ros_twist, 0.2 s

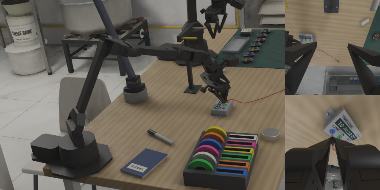R 408 -34 61, 21 29 -93, -80 61 1, 7. L 320 155 250, -2 1 -100, -6 100 1, 66. Camera 1030 -1489 844, -51 76 -42, 86 50 -14

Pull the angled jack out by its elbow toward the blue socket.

right_twist: {linear: {x: -0.001, y: 0.000, z: -0.006}, angular: {x: 0.00, y: 0.00, z: 0.00}}
right_gripper: {position: 0.003}
left_twist: {linear: {x: 0.000, y: 0.000, z: 0.000}, angular: {x: 0.00, y: 0.00, z: 0.00}}
left_gripper: {position: 0.066}
